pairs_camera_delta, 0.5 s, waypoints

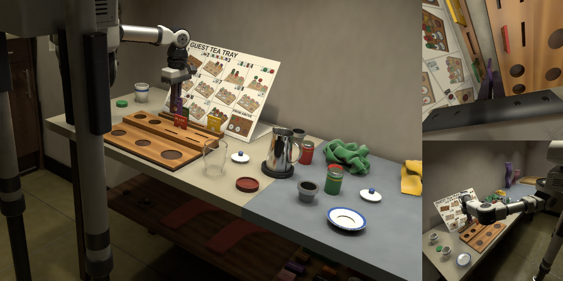R -125 -143 1486, -7 90 42, -58 31 -75, 5. Base. Camera 611, 7 -90 -42

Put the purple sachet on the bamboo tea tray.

position x=+95 y=+46 z=-85 rotation rx=-0.6 ry=+0.2 rz=-0.3 grip=-5 | base forward=-1 left=+1 turn_left=+0.1
